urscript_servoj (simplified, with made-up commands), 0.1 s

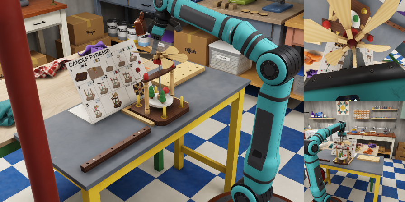R joints 3 -8 89 10 89 -35, 601 8 306, 18 16 -97, -54 84 4, 11. Base. Camera -463 1129 904, 61 -63 -48, -73 -68 -3
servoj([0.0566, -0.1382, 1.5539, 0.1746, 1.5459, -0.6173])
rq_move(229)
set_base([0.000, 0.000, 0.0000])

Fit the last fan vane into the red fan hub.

servoj([0.0433, -0.1333, 1.5601, 0.1506, 1.5445, -0.5840])
rq_move(255)
